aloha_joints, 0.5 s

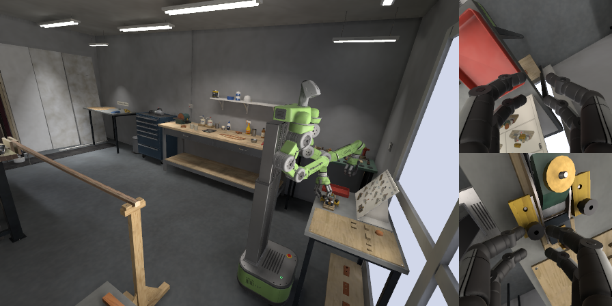R joints -65 -39 81 60 117 129 -148, 285 75 52, 23 -14 -96, 92 -28 26, 27, tips 18 -21 146, 18 22 147, -18 21 147, -18 -21 146. L joints 38 1 60 56 109 161 -52, 441 475 135, 0 0 -100, 54 84 0, 26, tips 18 21 146, 18 -21 147, -18 -21 147, -18 21 147. Torso joints 799. Base. Camera 278 -1432 766, -44 84 -32, 87 49 8
[0.656, 0.013, 1.052, 0.978, 1.900, 2.804, -0.903, 0.20, 0.018, 0.021, 0.146, 0.018, -0.021, 0.147, -0.018, -0.021, 0.147, -0.018, 0.021, 0.147, -1.129, -0.682, 1.410, 1.049, 2.049, 2.255, -2.577, 0.21, 0.018, -0.021, 0.146, 0.018, 0.022, 0.147, -0.018, 0.021, 0.147, -0.018, -0.021, 0.146, 0.799, 0.000, 0.000, 0.000]

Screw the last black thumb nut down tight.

[0.656, 0.013, 1.052, 0.978, 1.900, 2.804, -0.903, 0.20, 0.018, 0.021, 0.146, 0.018, -0.021, 0.147, -0.018, -0.021, 0.147, -0.018, 0.021, 0.147, -1.127, -0.685, 1.409, 1.055, 2.053, 2.252, -2.577, 0.13, 0.019, -0.017, 0.146, 0.018, 0.016, 0.147, -0.018, 0.016, 0.147, -0.018, -0.016, 0.146, 0.799, 0.000, 0.000, 0.000]
